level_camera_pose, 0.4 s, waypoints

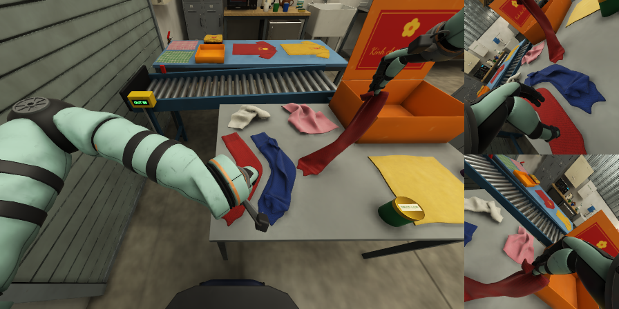R 372 204 387, 0 100 -1, 7 1 100, 0, tips 11 34 106, 19 42 105, 3 43 106. L 37 380 189, 0 100 0, -48 0 -88, 52, tips 13 -7 105, 18 -72 105, 4 -72 106. Base. Head 0 36. Camera 475, 0 77 64, 100 0 0
R593551347500600499507501600000t500500500i500500500m500500500 L509595297500600500452500412052t500500500i500500500m500500500 B500500500 E500500

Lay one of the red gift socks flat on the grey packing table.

R590584369500600500501500600000t508546472i494472481m502484490 L512595298500600500452500412052m499500500
